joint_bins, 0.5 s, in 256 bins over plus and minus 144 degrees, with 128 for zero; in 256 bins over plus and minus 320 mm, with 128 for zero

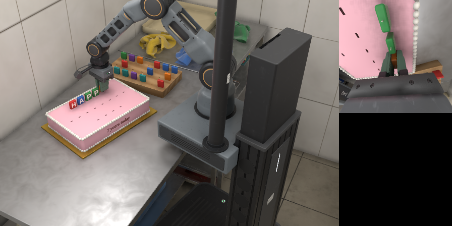R joints -18 39 97 1 43 111, 520 153 96, 1 1 -100, 100 -5 1, 11. Torso joints 540. Base. Camera -643 1088 1082, 52 -60 -61, -76 -65 0

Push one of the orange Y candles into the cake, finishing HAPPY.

128 129 128 128 128 128 76 128 128 128 128
